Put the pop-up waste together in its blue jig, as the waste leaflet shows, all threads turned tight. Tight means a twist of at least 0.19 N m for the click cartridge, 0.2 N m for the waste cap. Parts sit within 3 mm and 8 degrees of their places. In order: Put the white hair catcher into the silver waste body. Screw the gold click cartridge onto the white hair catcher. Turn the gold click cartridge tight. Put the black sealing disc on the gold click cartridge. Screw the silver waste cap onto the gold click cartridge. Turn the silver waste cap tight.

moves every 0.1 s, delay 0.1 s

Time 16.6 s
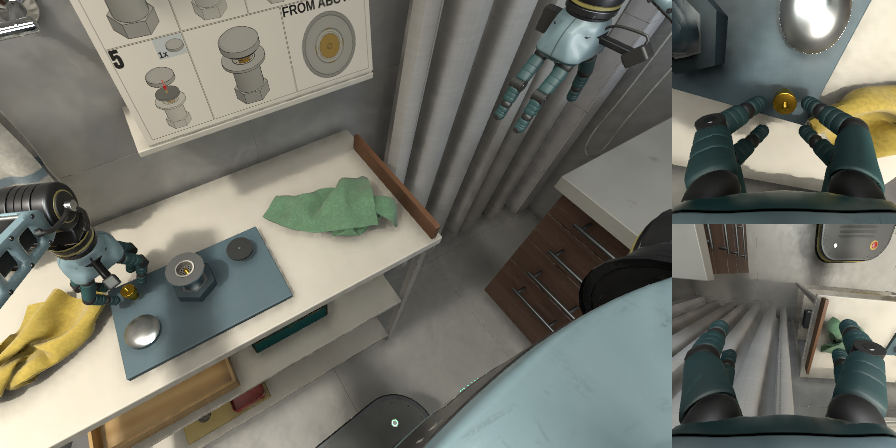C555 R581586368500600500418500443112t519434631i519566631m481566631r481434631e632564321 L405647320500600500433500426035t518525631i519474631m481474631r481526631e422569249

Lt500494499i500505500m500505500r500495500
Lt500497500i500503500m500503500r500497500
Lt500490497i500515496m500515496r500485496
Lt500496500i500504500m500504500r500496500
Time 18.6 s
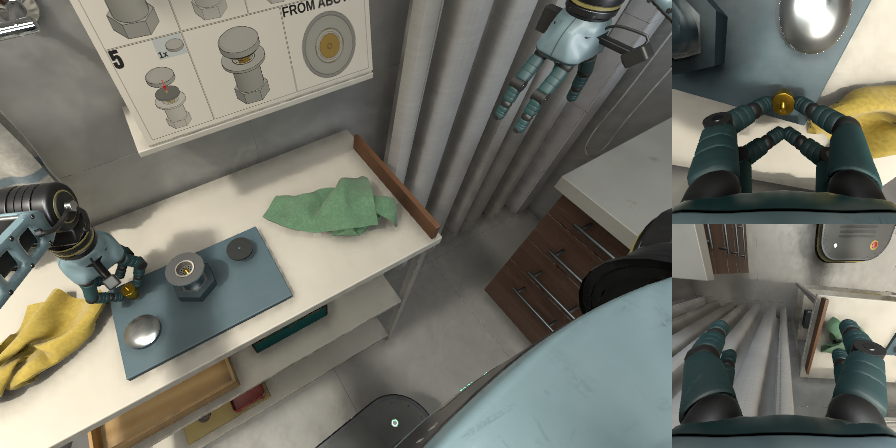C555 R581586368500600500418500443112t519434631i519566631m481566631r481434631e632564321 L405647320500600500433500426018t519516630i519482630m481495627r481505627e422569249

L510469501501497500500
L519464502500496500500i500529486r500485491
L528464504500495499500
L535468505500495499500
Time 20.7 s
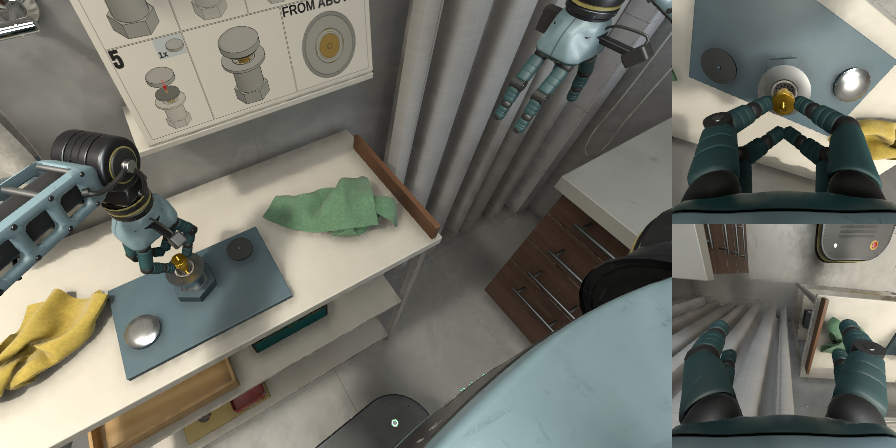C555 R581586368500600500418500443112t519434631i519566631m481566631r481434631e632564321 L432630326500600500444500417018t519516631i519482630m481495627r481506627e423560251

L500500498i501525489m500512494r500488494
Lt499485494i501525489
L500502498500500501500i501525489m500511494r500489494
L499503498i501525489
L500505498t500485494i501525489
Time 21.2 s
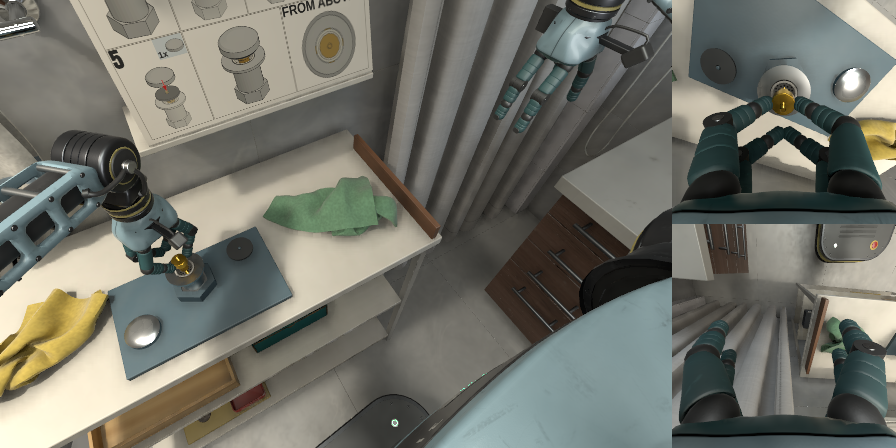C555 R581586368500600500418500443112t519434631i519566631m481566631r481434631e632564321 L432631326500600500444500417018t518516631i519482631m481494627r481506627e423560251

L500506498i501525489
L500506498i501525489
L500506499i501525489
L500505499i501525489
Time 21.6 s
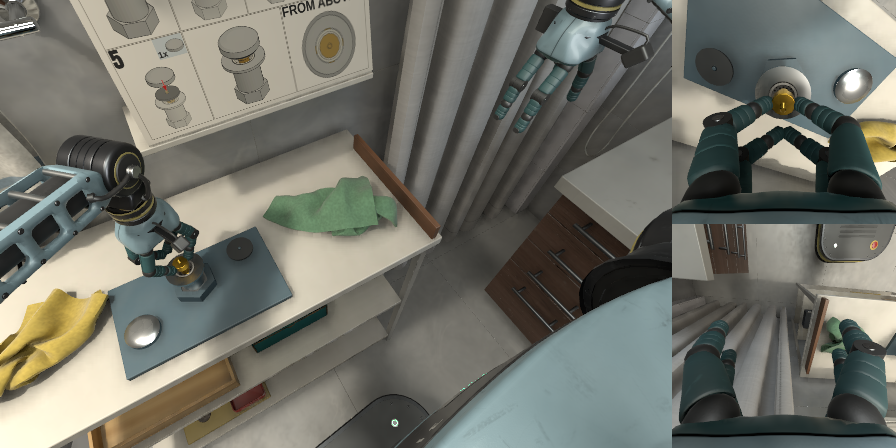C555 R581586368500600500418500443112t519434631i519566631m481566631r481434631e632564321 L432633325499600500444500417018t518516630i519482631m481494627r481506627e423561251

hold
hold
hold
L502501501500524500500e503500505
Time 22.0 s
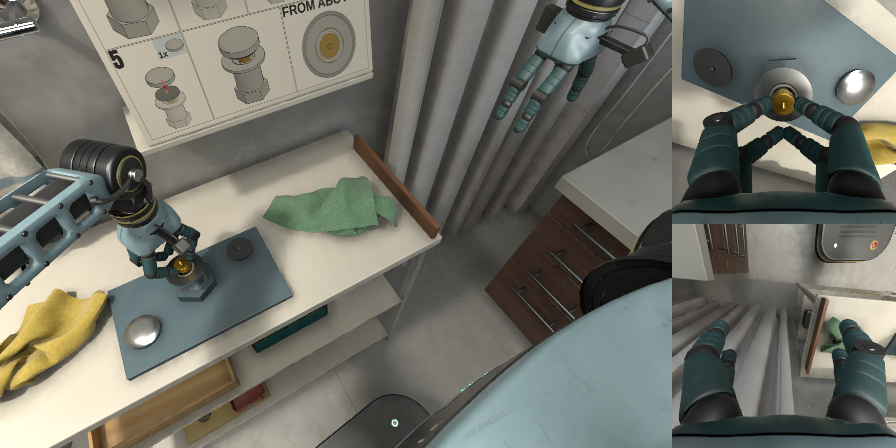C555 R581586368500600500418500443112t519434631i519566631m481566631r481434631e632564321 L432634325500600500444500417018t518516631i519482630m481494627r481506627e423561251

L505501504499548500500
L509501504499567500500
L511501503499573500500
L512501501500575500500
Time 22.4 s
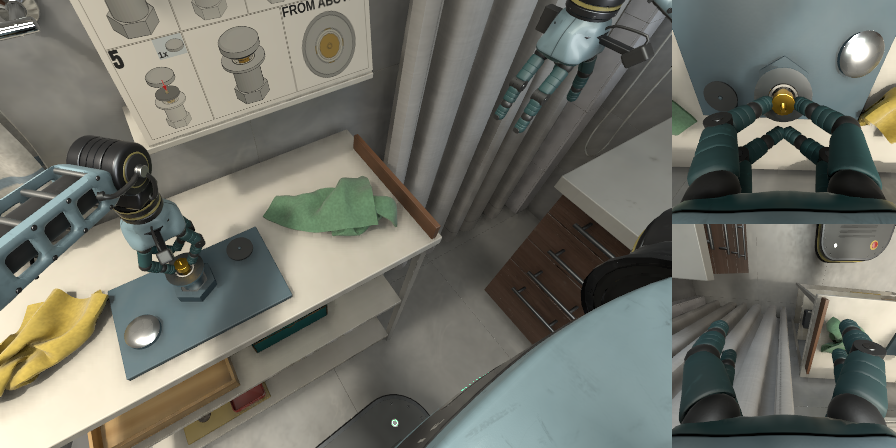C555 R581586368500600500418500443112t519434631i519566631m481566631r481434631e632563321 L434634327500600500410500456018t518516631i519482630m481494627r481506627e424561253

L511501499500575500500
L511501496500576500500
L511501493500576500500
L509501490500576500500
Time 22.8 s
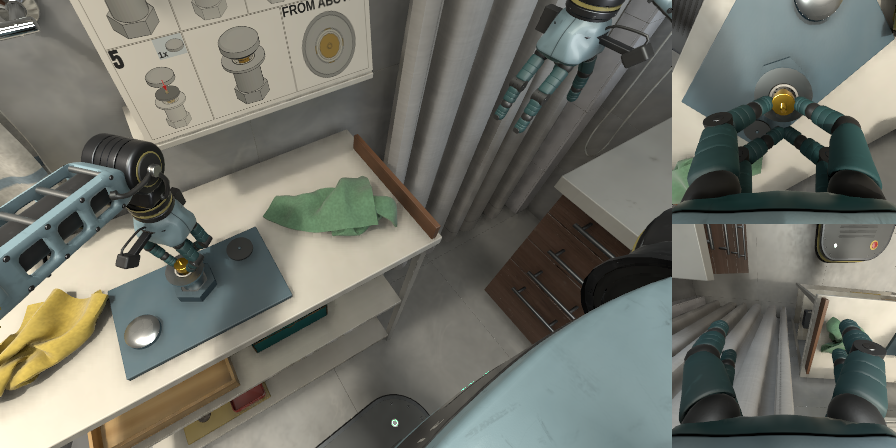C555 R581586368500600500418500443112t519434631i519566631m481566631r481434631e632563321 L437634327500600500409500540018t518516631i519482630m481494627r481506627e425562254

L507501489500575500500e495498495
L505502487500575500500
L503502486500575500500
L500501486500575500500i501525489
